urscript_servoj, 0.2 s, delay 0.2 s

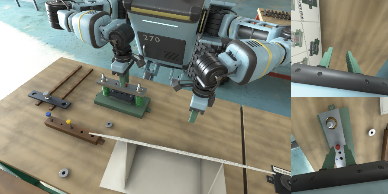R joints 125 24 -93 109 97 -89 -5, 434 -60 143, -1 -1 -100, 100 0 -1, 25. L joints 133 49 -107 107 99 -83 -35, 494 250 133, 0 0 -100, -100 0 0, 38. Torso joints 404. Base. Camera 931 205 617, -67 -22 -71, -35 94 4
servoj([2.1756, 0.4240, -1.6160, 1.9048, 1.6999, -1.5464, -0.0956]) # right
rq_move(198) # right
servoj([2.3235, 0.8574, -1.8647, 1.8645, 1.7243, -1.4456, -0.6026]) # left
rq_move(167) # left
set_torso([0.404])
set_base([0.000, 0.000, 0.0000])

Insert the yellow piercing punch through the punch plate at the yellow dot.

servoj([2.1889, 0.4816, -1.6081, 1.6666, 1.7131, -1.5955, -0.3874]) # right
rq_move(182) # right
servoj([2.3177, 0.8569, -1.8679, 1.8635, 1.7215, -1.4410, -0.6034]) # left
set_torso([0.406])
